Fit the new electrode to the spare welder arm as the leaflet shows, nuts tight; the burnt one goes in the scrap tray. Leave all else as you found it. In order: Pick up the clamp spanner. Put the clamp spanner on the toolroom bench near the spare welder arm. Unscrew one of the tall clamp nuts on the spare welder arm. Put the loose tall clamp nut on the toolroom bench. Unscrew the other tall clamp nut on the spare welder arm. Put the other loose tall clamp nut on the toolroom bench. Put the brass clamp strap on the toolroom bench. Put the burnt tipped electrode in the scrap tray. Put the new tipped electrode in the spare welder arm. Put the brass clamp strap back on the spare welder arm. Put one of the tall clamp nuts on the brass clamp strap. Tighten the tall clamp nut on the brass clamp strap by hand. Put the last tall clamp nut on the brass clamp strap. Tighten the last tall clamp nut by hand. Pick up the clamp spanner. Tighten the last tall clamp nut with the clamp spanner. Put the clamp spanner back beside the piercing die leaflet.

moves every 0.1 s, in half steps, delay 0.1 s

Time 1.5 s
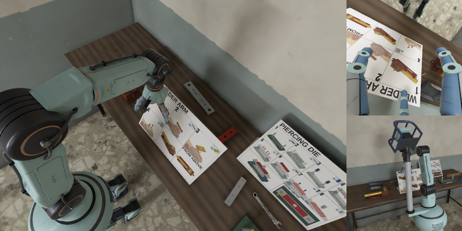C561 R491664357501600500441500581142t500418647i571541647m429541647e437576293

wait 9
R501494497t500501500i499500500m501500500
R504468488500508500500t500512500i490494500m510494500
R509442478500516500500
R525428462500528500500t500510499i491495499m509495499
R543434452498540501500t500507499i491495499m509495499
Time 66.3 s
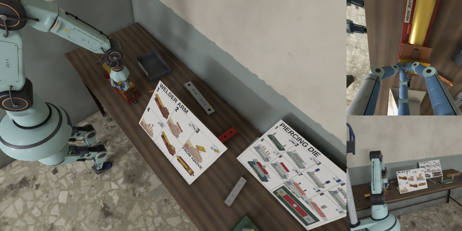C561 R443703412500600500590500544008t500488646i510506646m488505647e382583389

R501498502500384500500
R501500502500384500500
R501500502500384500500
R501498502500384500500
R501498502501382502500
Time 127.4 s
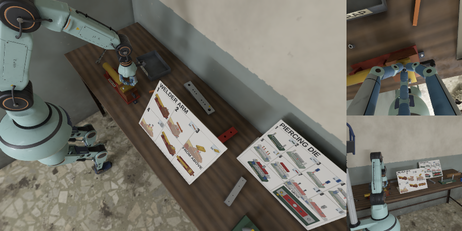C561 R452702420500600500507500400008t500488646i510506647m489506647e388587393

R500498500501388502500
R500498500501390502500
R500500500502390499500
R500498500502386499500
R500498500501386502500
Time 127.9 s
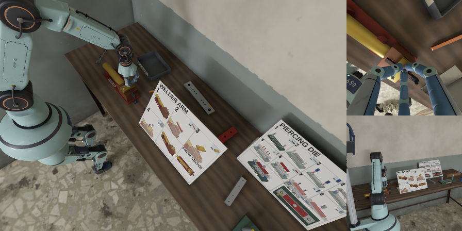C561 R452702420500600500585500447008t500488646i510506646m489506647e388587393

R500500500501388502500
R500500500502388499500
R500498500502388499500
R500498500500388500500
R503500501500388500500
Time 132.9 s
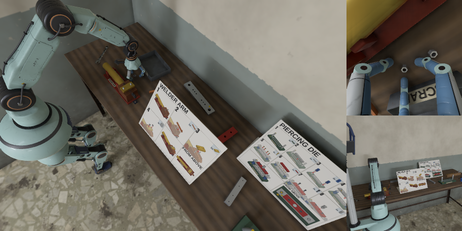C561 R452725452500600500542501591054t500464646i531517647m470517647e400606413

R500472500
R500442500500496500500
R500418500500484500500
R501406497500474500500
R501406485500468500500
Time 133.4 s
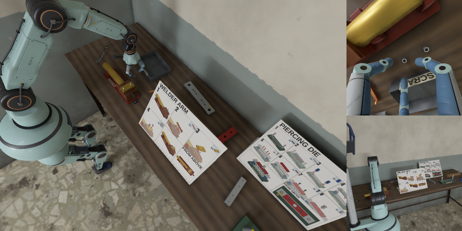C561 R452709452500600500532500595056t500464646i531518647m469518647e394598409

R499414465500464500500
R496440436501462502500
R496468413501464502500
R496488400498466501500
R496496400498468501500
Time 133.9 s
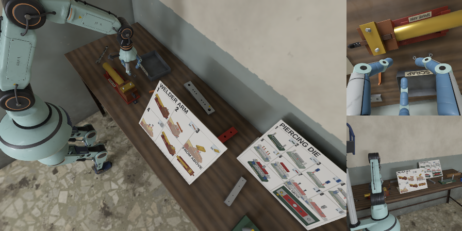C561 R451695434500600500499500600056t500464646i531518647m469518647e386587397

R496500411498472501500
R497500427500478500500
R497500461500488500500
R500500487498496501500
hold
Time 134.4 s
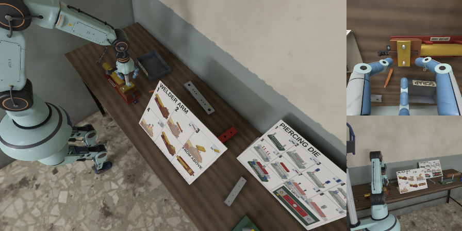C561 R451695419500600500482500598056t500464646i531518647m469518647e384584391

hold
hold
hold
hold
R498526501
R497550499
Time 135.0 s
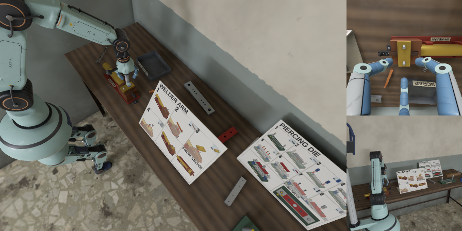C561 R451695419500600500482500598056t500464646i531518647m469518647e384584391

R499554498
R500542500
R500524500
hold
hold
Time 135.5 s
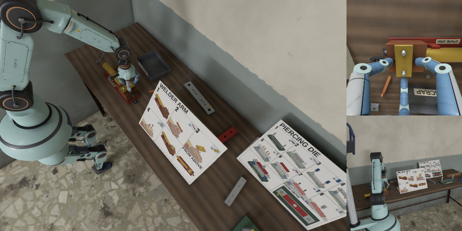C561 R450706419500600500482500598056t500464646i531518647m469518647e389588393

hold
Rt500504500i495497500m504498500
hold
Rt500504500m504498500
Rt500504501i495497500m504497500
Rt500504500i495498500m504497500
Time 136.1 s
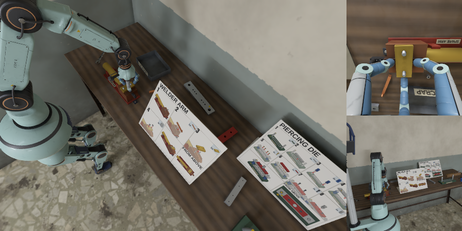C561 R450706419500600500482500598047t500468646i527515647m473516647e389588393

Rt500504500i495497500m504498500
Rt500505500i499500500m501500500
Rt500506498i492495497m508496497
Rt500512495i484490492m516491493
Rt500517492i477486487m523486488
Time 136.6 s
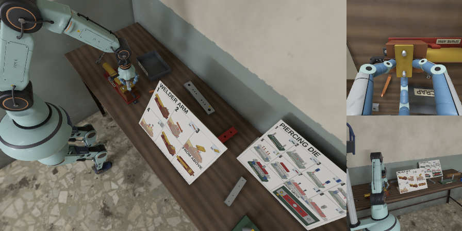C561 R451706419500600500482500598038t500472646i523514647m477514646e389588393

Ri479486488m521488489
Rm520489490
Ri482485490
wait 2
R497486499
R497472499i482484490
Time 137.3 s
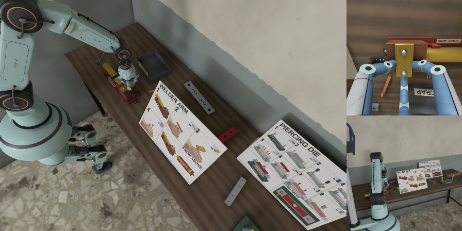C561 R451706419500600500482500598036t500473646i521515646m478513645e389587393

R497464497
R496464501
R492466522i482483489m518490491
R484470546t500508497i485490491
R476482573t500505500i491496496m513493494
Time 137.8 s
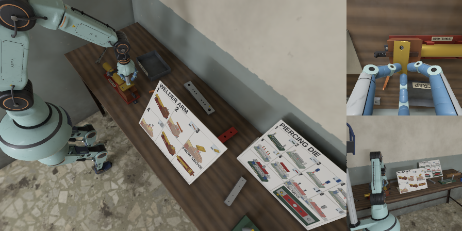C561 R450697422500600500483500598003t500488640i506501638m491505639e384585393

R474492593i494499499m507496498
R484500565t500493506i508507509m492505508
R495500523t500495505i507507508m493505507
Rt500502504i505505507m495503506
R499500498500500500500t500508501i500500502m500500502
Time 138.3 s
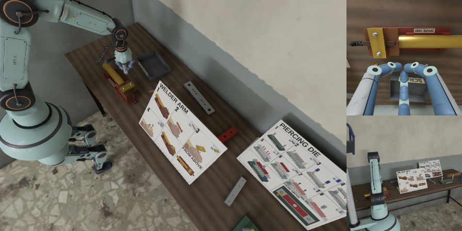C561 R445696437500600499482501598010t500484645i510505644m489506644e384586398

Ri497498501m503498501
Rt500506500i495498500m504498500
Rt500505500i495498500m504498500
Rt500502501i497499500
R504500486t500484500i512506499m490506500
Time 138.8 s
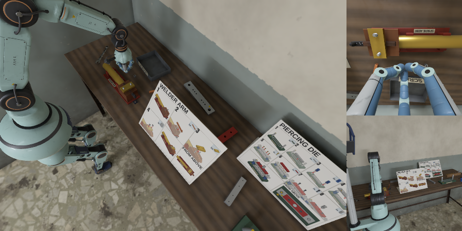C561 R445696436500600499482501598001t500494647i508505647m491505647e384586398

R510498467t500473500i522512499m479512500
R516498448t500478499i522512499m479512500
R518498435t500484499
R517500437i507504500
R514500447
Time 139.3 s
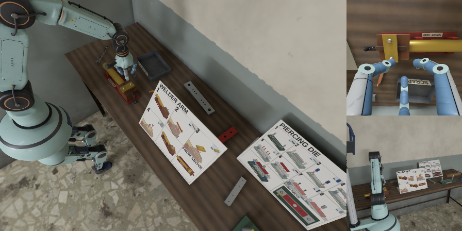C561 R449695424500600500482500598051t500467646i529517646m471517647e384585393

R509498465
R504500486
hold
hold
hold
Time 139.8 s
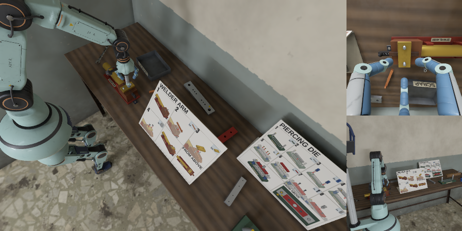C561 R451695418500600499482501598055t500464646i531518646m469518647e384584391

hold
hold
R500524500
R502548499
R502552499
R500542500
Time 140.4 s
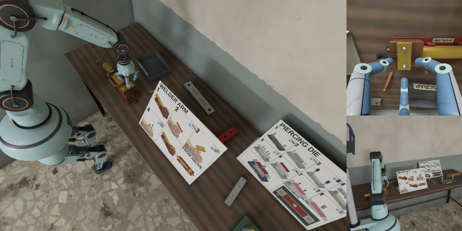C561 R451702418500600499482501598055t500464646i531518647m469518647e388587393

R498522501
hold
R500500500
hold
Rt500504500i496498500m505497500
hold
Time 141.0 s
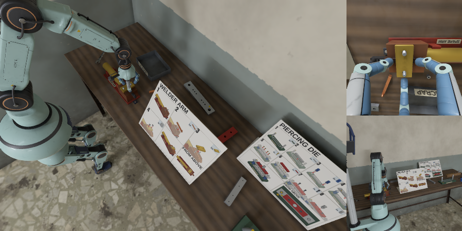C561 R451706418500600499482501598054t500465646i530518647m470518647e389588394

Rt500504500i496498500m505497500
Rt500504500i496498500m505497500
Rt500504500i496498500m505497500
Rt500504500i496498500m505497499
Rt500504500i496497500m500500499
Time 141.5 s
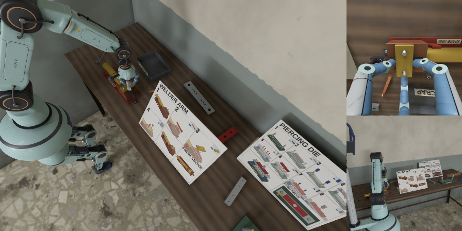C561 R451706419500600499482501598041t500471646i525515647m476514647e389588393

Rt500502499i496497498m505497498
Rt500507497i490493495m512493495
Rt500509496i488492494m515491494
Rt500510497i488492495
Rt500511496i487491494m515491493
Rt500512495i485490493m516491492
Rt500513495i485489493m517490492
hold
Rt500509497i489491495m513493495
Rt500503499i496497499m504497499
Rt500499500i501501500m499501500
Rt500497500i503501500m497501500
hold
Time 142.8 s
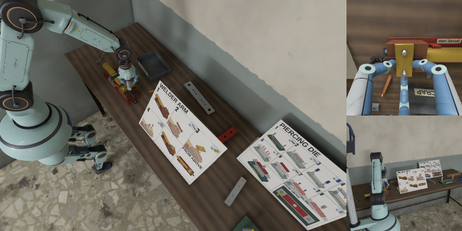C561 R451706419500600499482501598040t500471646i524516646m476514647e389588394

hold
hold
Rt500501500
hold
hold
R500502500
R500504500
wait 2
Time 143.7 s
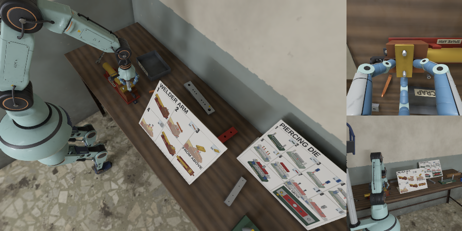C561 R451707418500600499482501598043t500471646i525516646m475514646e389588394

hold
Rt500503501i497498501m504498500
hold
Rt500499500m500501500
Rt500503499i497497499m505498499
Rt500510496i489493495m513493494
Rt500517494i481488491m521488490
Rt500518492i479487489m522487488
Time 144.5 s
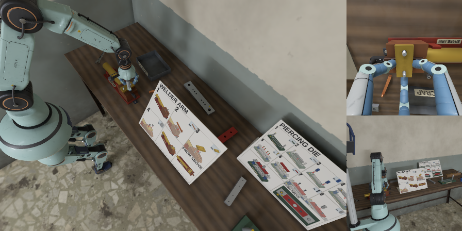C561 R451707419500600499482501598037t500473646i523514646m478513646e389588394

Rt500517493m521487489
Ri481487490
hold
Ri482486490
R499496498
R500490500
R500482500
R497476499i482485490m518489490
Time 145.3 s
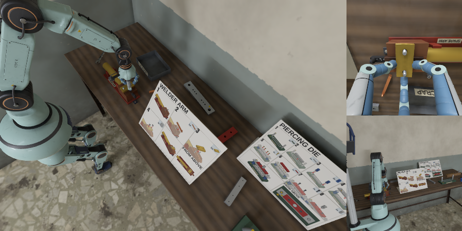C561 R451706419500600499482501598034t500474646i521515646m479511645e389588393

R497474499
R497474499
R494468508i484483490m517491492
R491464524t500507497i486488492m515493493
R486470553t500505500i493497498m508497498
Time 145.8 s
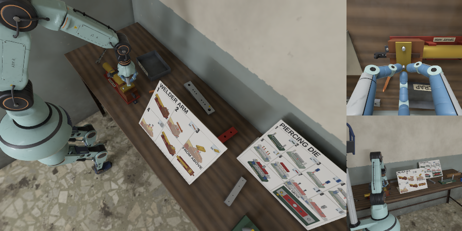C561 R450698420500600499482501598001t500489640i507502638m494503638e385585393

R478486581t500492507i508507509m491506509
R483498563t500493506i507506508m493505508
R493502523t500498504i505504506m495503506
Rt500505501i499500502m501500502
R499500498500500500500t500507501i497499501m504498501
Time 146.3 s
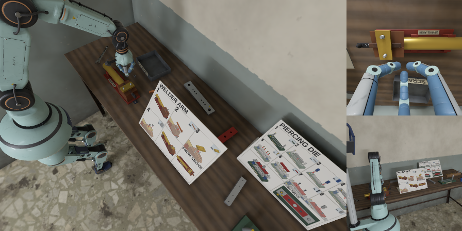C561 R447696433500600499482501598013t500485646i513507646m488507646e384586396

R502500487t500489500i509506500m490506500
R509500459t500480500i520512500m478513500
R515500436503500501500t500481500i520512500
R515500432t500485500
R512500448t500491500
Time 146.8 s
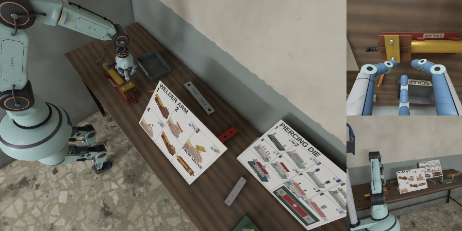C561 R449696425500600500482500598044t500471647i527515647m473515647e384585393

R506500475
hold
hold
hold
hold
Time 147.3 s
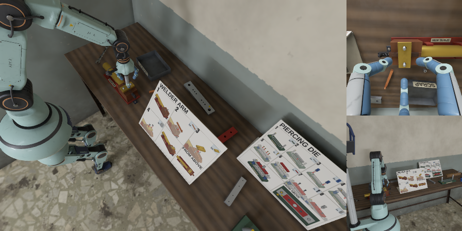C561 R450696418499600500482500598059t500462647i532519647m468519647e384584391

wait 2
R497526499
R497548499
R498552501
R500540500
R500522500
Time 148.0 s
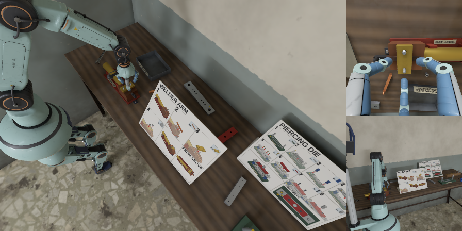C561 R450705418499600500482500598059t500462647i533519647m467519647e388587393

hold
hold
Rt500510500i502501500m506496500
Rt500506503i499499500
Rt500506503i495497502
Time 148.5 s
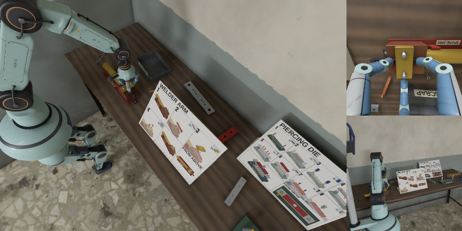C561 R450706418499600500482500598053t500468648i533519647m471516647e389588393

R500502500t500507502
Rt500507502m503499499
Rt500507501m504498498
Rt500508501m506497498
Rt500509500m506497497
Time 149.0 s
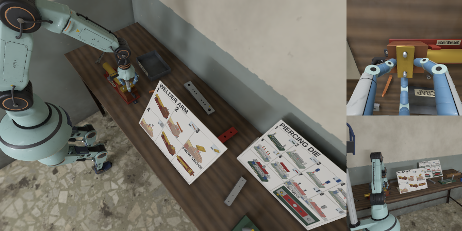C561 R450706418500600499482501598045t500472651i528516649m473516647e388587393

Rt500509500m507496498
hold
Rm507495498
R497510503504500501500i498499500
Rm507494498
Ri498498501m506494499
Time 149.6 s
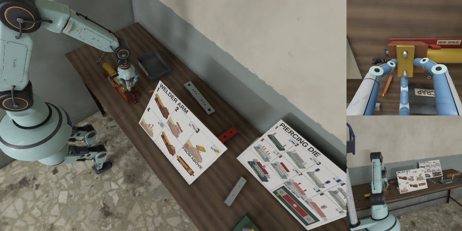C561 R450705418501600499483501598042t500475653i528516649m474515646e388587393

Rt500506498i498499500m505496499
Rt500502500i499500500m502499500
Rt500499500i502501499m499501499
Rt500497499i504502499m497502499
R498510501t500495499i506503499m496503499
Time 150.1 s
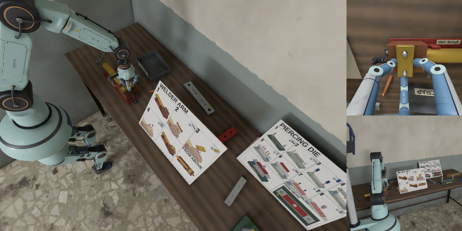C561 R450705418501600499482501598043t500474653i528516649m473516647e388587393

Rt500482495i512506498m486508500
Rt500483494i506503498m490506500
Rt500485494i500500499m495503501
Rt500498496i495497499m503498500
Rt500505500i494496500m506496500
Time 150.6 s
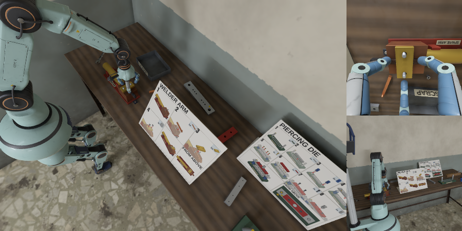C561 R450706418500600500483500598069t500457646i536521647m462522647e389587393

Rt500507502i494497500m506496500
Rt500506502i498499500
hold
hold
hold
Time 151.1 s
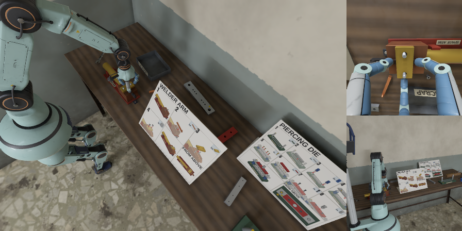C561 R450706418500600500483500598054t500465647i530517647m469518647e389587393

Rt500505500i495497500m505497500
hold
Rt500505500m505497500
Rt500505500i495497500m502499500
Rt500505500i499500500m500500499
Rt500505500
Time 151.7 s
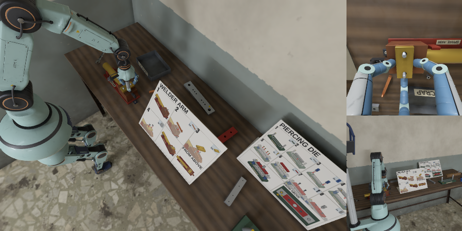C561 R450706418500600500483500598044t500471647i526515647m473515647e389587393

Rt500503499i494497498m507496498
Rt500510496i485491494m516491495
Rt500516493i477486489m524487490
Rt500518492i477485487m524486488
Rm523487489
Ri480484488
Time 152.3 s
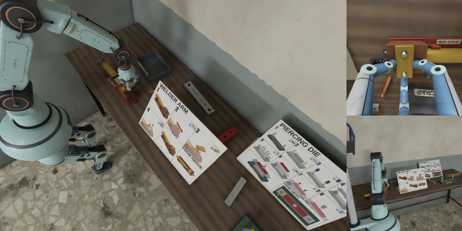C561 R450707418500600500482500598037t500474646i521515646m476514646e389587393

Rm522488489
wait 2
Ri488489494m497502500
Rm496502500
Rm495503500
hold
Rt500515493m501499500
Ri489486494m503498500
hold
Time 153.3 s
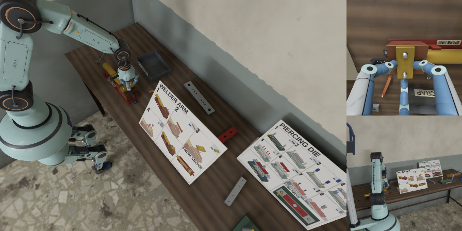C561 R450707418500600500482500598039t500476645i521517646m472516646e389587393

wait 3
R500498500
R500496500
R500492500
R500490500
R500488500
hold
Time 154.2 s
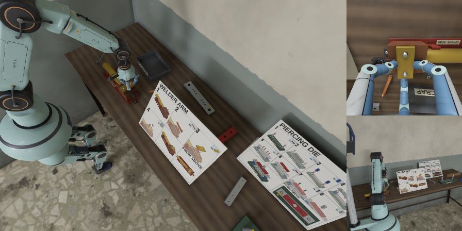C561 R450705418500600500482500598039t500476645i521517646m473516646e388587393

R500494500
hold
Ri492490496m503498499
R500496500m505497499
R500486500m507496499
